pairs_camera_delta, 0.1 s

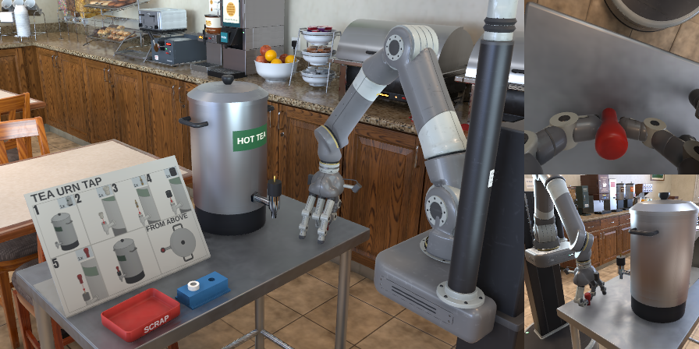R 194 155 1702, -3 95 30, -51 24 -82, 15, tips 0 -22 157, 30 95 176, 0 16 160, -30 95 176. Camera 759, 0 -94 -35

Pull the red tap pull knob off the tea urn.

position x=+0 y=+1 z=+1 rotation rx=+0.1 ry=+0.0 rz=+0.0 grip=+4 thumb thumb_x=+0 thumb_y=-4 thumb_z=+0 index index_x=+0 index_y=+0 index_z=+0 middle middle_x=+0 middle_y=+2 middle_z=+0 ring ring_x=+0 ring_y=+0 ring_z=+0
